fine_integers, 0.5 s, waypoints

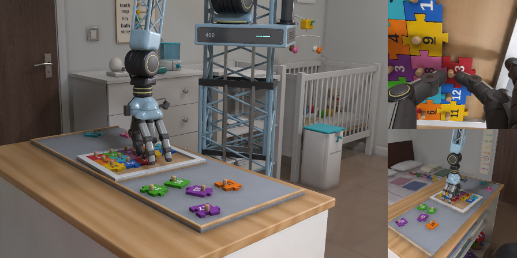R 626 -141 53, 0 0 -100, 57 82 0, 13, tips 0 -22 176, 30 95 176, 0 14 178, -30 95 176. Base. Camera 1973 451 480, -93 -29 -24, -30 95 1
62638,-14143,5305,9352,29976,39,1259,0,-2170,17563,3034,9461,17648,0,1418,17788,-3034,9512,17575,0,0,0

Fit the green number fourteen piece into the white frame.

68703,-10889,9205,14625,27837,-91,2230,0,-2393,17568,3034,12390,15772,0,2104,17794,-3034,12361,15821,44,0,3
